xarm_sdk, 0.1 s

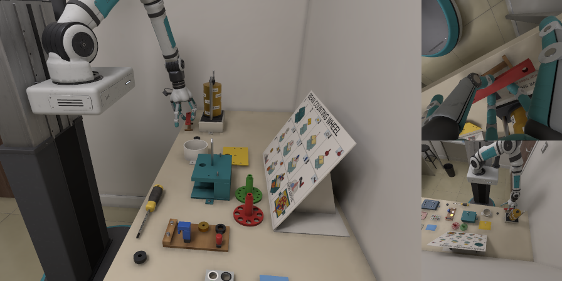R 322 412 54, 14 1 -99, 98 10 14, 38, tips 0 -5 145, 103 -33 136, 23 30 147, -23 31 147, -103 -34 136. Base. Camera 524 -811 525, -6 90 -44, 100 6 -1
arm.set_servo_cartesian([321.6, 412.2, 53.9, 171.7, 0.0, 95.5])
arm.set_gripper_position(205)
arm.move_thumb(0.0, -5.4, 145.4)
arm.move_index(103.5, -33.4, 135.9)
arm.move_middle(22.6, 30.2, 146.9)
arm.move_ring(-22.7, 30.6, 146.8)
arm.move_little(-103.0, -33.8, 135.7)
base.move(0.0, 0.0, 0.0)

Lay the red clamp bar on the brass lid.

arm.set_servo_cartesian([321.2, 411.9, 106.0, 171.8, 0.1, 95.5])
arm.set_gripper_position(220)
arm.move_thumb(0.0, 2.2, 139.7)
arm.move_index(102.6, -33.4, 136.0)
arm.move_middle(23.6, 36.2, 145.9)
arm.move_ring(-22.7, 34.6, 145.8)
arm.move_little(-103.6, -33.8, 135.4)
